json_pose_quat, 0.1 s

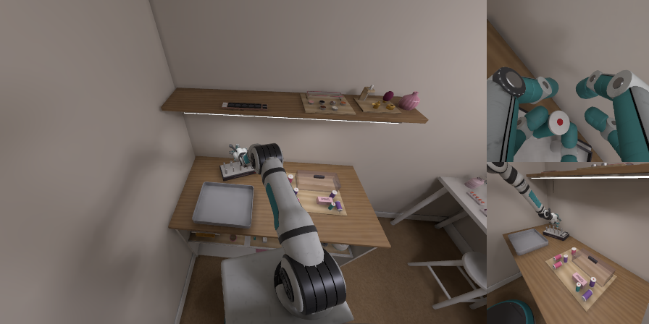R 907 43 970, 86 9 -51, -5 -97 -25, 40, tips 0 -29 146, 26 -8 145, 15 22 145, -16 24 146, -27 -10 145. Base. Camera 23 172 1822, 67 -13 -73, -19 -98 0
{"arm": {"position": [0.907, 0.043, 0.970], "rotation": [0.097, -0.864, 0.083, -0.488], "gripper": 0.040, "thumb": [0.000, -0.029, 0.146], "index": [0.026, -0.008, 0.145], "middle": [0.015, 0.022, 0.145], "ring": [-0.016, 0.024, 0.146], "little": [-0.027, -0.010, 0.145]}, "base": [0.000, 0.000, 0.000]}

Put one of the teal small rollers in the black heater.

{"arm": {"position": [0.907, 0.043, 0.963], "gripper": 0.039, "index": [0.025, -0.008, 0.145], "middle": [0.015, 0.021, 0.145], "ring": [-0.016, 0.022, 0.145], "little": [-0.025, -0.008, 0.145]}}
